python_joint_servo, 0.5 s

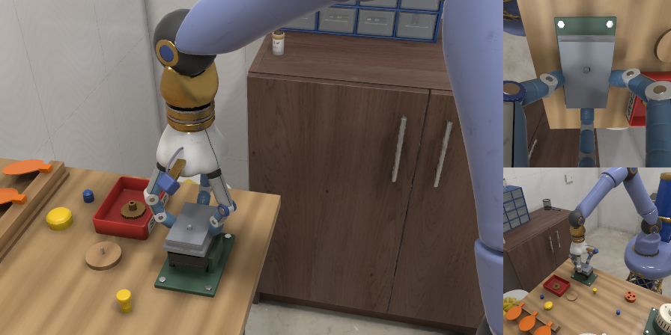R joints 53 27 35 103 -16 56 12, 469 -184 77, 1 3 -100, 92 -40 0, 51, tips 0 -36 146, 31 18 146, -25 15 146. Torso joints 430. Camera 188 353 600, 28 -75 -60, -94 -34 -1
arm.servo_j([0.918, 0.463, 0.609, 1.792, -0.274, 0.978, 0.206])
arm.gripper.move(0.051)
arm.move_thumb(0.000, -0.036, 0.146)
arm.move_index(0.031, 0.018, 0.146)
arm.move_middle(-0.025, 0.015, 0.146)
torso.move(0.430)

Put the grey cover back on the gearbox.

arm.servo_j([0.912, 0.477, 0.603, 1.801, -0.284, 0.958, 0.204])
arm.gripper.move(0.036)
arm.move_thumb(0.000, -0.023, 0.143)
arm.move_index(0.016, 0.004, 0.140)
arm.move_middle(-0.021, 0.012, 0.144)
